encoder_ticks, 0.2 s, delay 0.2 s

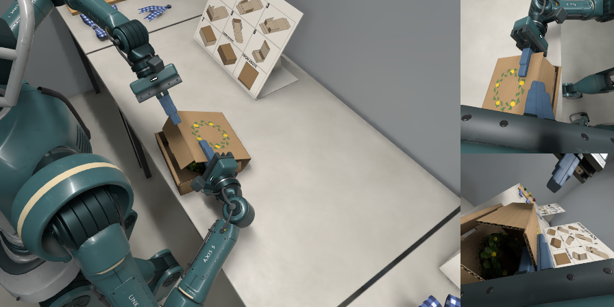R joints -12 32 8 123 -66 60 -132, 370 -154 953, 34 94 0, 41 -15 90, 2. L joints 107 25 -96 115 -70 45 -27, 341 -92 1032, -5 -64 -77, -92 33 -22, 0. Torso joints 355. Base. Camera 44 -563 1616, 43 41 -80, 70 -72 1
1908,2412,2137,3444,1292,2735,551,2,3270,2327,956,3359,1247,2558,1741,0,355,0,0,2048

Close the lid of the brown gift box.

1899,2403,2138,3441,1288,2741,516,0,3262,2332,944,3370,1231,2548,1746,0,355,0,0,2048
